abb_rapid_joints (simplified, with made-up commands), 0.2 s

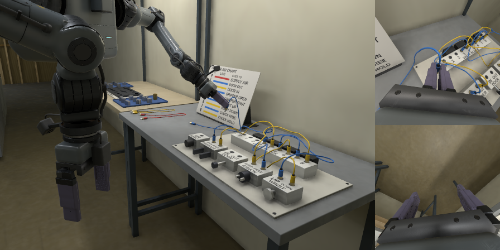R joints -34 97 8 136 -67 -14 136, 260 -383 157, 0 0 -100, 0 100 0, 94. L joints 47 93 -92 127 6 -36 -92, 435 418 171, 76 4 -65, 5 -100 0, 11. Torso joints 573. Base. Camera 549 -805 456, -21 93 -30, 97 23 1
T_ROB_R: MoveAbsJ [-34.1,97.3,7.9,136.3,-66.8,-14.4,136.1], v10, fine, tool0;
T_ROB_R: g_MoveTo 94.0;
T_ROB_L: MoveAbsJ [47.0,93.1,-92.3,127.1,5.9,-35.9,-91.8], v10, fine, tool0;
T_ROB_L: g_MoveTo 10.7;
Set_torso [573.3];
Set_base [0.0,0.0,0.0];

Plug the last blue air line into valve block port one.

T_ROB_R: MoveAbsJ [-34.0,97.2,7.8,136.3,-66.9,-14.4,136.0], v10, fine, tool0;
T_ROB_L: MoveAbsJ [45.9,84.5,-91.9,122.9,16.2,-39.4,-98.1], v300, fine, tool0;
T_ROB_L: g_MoveTo 0.0;
Set_base [0.0,0.1,0.0];
